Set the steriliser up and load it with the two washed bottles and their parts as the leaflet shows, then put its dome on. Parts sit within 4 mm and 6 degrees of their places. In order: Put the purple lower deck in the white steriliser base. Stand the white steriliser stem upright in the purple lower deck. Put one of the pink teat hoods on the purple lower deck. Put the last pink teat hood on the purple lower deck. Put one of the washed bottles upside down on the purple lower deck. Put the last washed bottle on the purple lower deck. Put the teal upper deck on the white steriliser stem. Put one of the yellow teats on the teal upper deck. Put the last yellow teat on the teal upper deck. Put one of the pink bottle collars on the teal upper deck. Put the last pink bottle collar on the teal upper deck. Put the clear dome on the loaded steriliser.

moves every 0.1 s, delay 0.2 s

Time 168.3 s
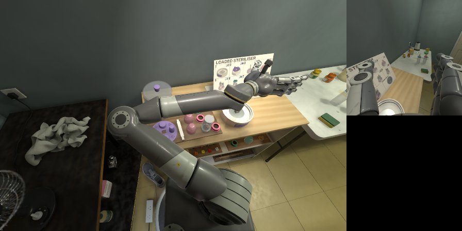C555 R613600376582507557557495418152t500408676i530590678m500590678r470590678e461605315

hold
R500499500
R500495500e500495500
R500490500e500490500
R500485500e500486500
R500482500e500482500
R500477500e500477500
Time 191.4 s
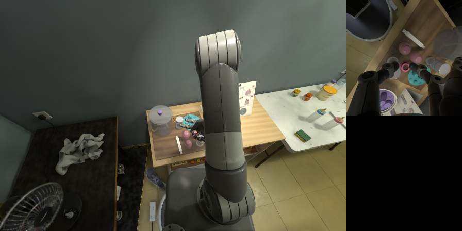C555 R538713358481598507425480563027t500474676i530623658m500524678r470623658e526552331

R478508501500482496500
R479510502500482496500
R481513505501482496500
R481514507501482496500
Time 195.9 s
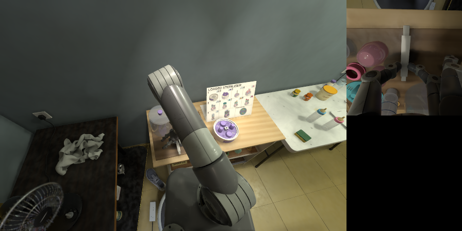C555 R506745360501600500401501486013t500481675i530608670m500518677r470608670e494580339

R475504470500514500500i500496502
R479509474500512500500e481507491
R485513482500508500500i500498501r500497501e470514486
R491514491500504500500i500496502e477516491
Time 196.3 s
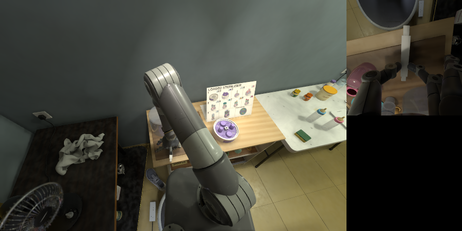C555 R495746347501600500400501508013t500481675i530604672m500518677r470601674e489579335

R497510498m500465482r500497501e489511497
R501504501i500496502r500496501e496505499
Rt500522490i500496502e500501500
hold
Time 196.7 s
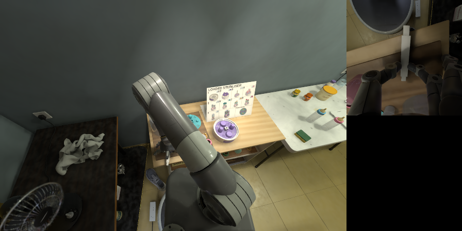C555 R493751345501600500401501512013t500481675i530601674m500518677r470596675e483584332

R500500499t500521491m500466483
Rt500510496i500500499m500483493
Rt500499500i500502499m500500501
R500499500t500498500i500502499m500501500
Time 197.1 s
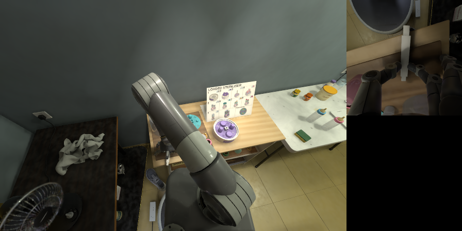C555 R493751345501600500401501512014t500481675i530598675m500518677r470594676e483584332

Rt500498500m500502500
Rt500497500m500503499
Rt500495500i500508496m500504500r500510495
Rt500495500i500516490m500504500r500516492
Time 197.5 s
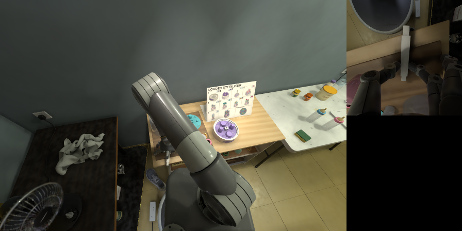C555 R493751345501600500401501512021t500478675i530600674m500522678r470595676e483584332

Ri500516490r500521488
Ri500513491r500515490
Ri500510492r500513490
Rr500509493
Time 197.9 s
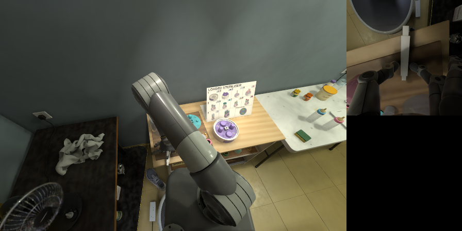C555 R493751345501600500401501512028t500474675i530618663m500525678r470615665e483584332

Ri500504496
R500500496498500500500
R499500492496500501500i500503497
R498499492496500502500i500503497e523497515
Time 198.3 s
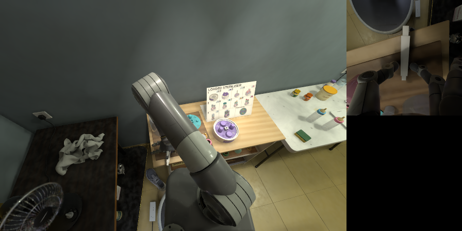C555 R493751344501600499401501512029t500473675i530621660m500525678r470624657e486584334

R498499490495500502500r500500499e506500504
R498500487494500501500e493502496
R500500486493500501500i500503497r500501499e488503493
R500501485492500501500e485505492
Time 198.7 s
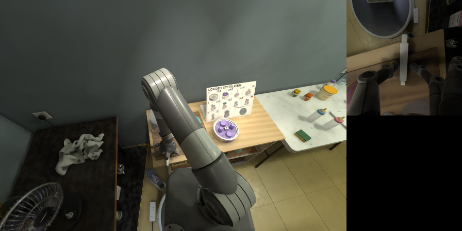C555 R492750340499600491401500512029t500473675i530620661m500525678r470623658e489583337

R499502481490500502500i500503497e486508493
R498503481490500502500i500503497e489510496
R499504485493500501500i500506494e495509500
R500504492496500500500i500507494
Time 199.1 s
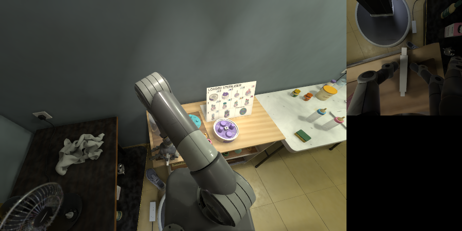C555 R492751332496597478401499511029t500473675i530618663m500525678r470625657e484586334

hold
Ri500505496
R499500500i500502498
Ri500501499
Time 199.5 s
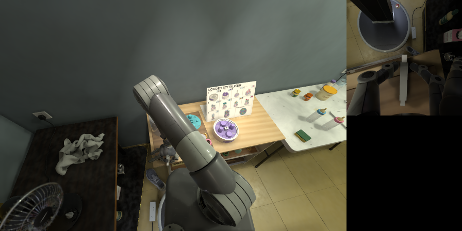C555 R492752329496597475401499511029t500473675i530624658m500525678r470625657e483588334

hold
Rt500503500m500496500
Rt500504500m500495500
Rm500495500
Rt500504500m500495500
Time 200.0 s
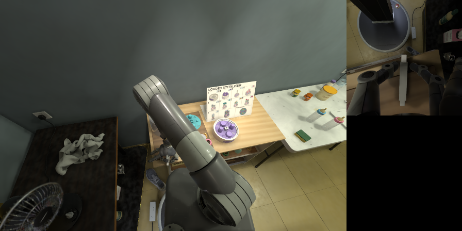C555 R491752329496597475401499511026t500474675i530625657m500523678r470625657e483588334

Rt500504500m500495500
Rt500504500m500495500
Rt500500499i500499501m500498499r500498502
Ri500497502r500496503
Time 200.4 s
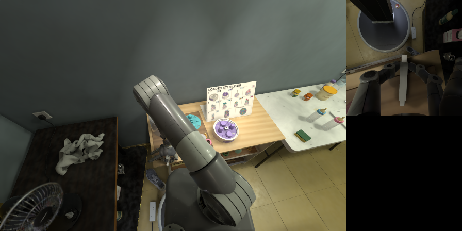C555 R491752329496597475401499511017t500478676i530625657m500519679r470625657e483588334

R500499500r500495504
R501492501501500501500t500501500i500497503r500496503
R501484502502500500500i500497503r500498502
R501477505503500500500r500498502
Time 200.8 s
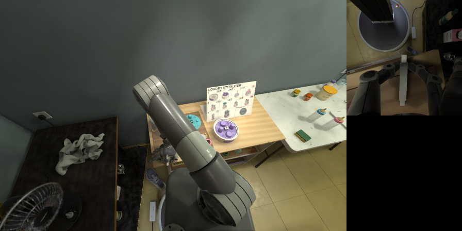C555 R492752329496597475401499511018t500477675i530621659m500518678r470620660e484587334

R500474508504500500500i500499500
R501474511504500500500
R502475513503500499500
R502477516503500499500
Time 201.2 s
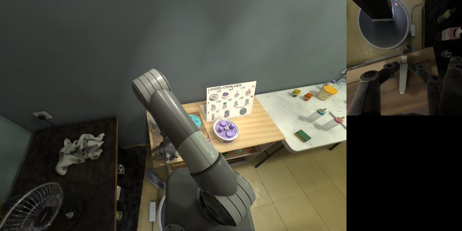C555 R492741332496598480401498511018t500477676i530616664m500518678r470618662e485576329

R502479519503500500500
R503481521503500500500
R503483523504500499500
R502486525504500499500
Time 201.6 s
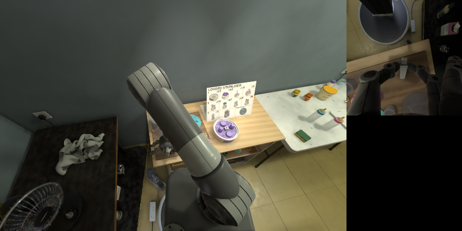C555 R493731340496599485401497512018t500477676i530615665m500518678r470618663e485568324

R502489525503500500500
R502493522503500500500
R503496517
R501498509
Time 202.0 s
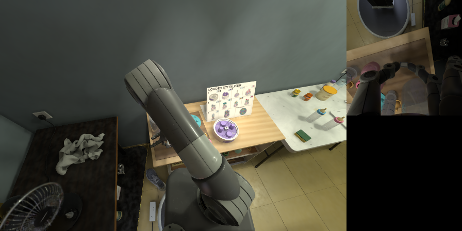C555 R494726351496599490401497511018t500477676i530615665m500518678r470618663e485566322

R500499502501500500500
hold
R500500499
Rt500504499i500506495m500495498
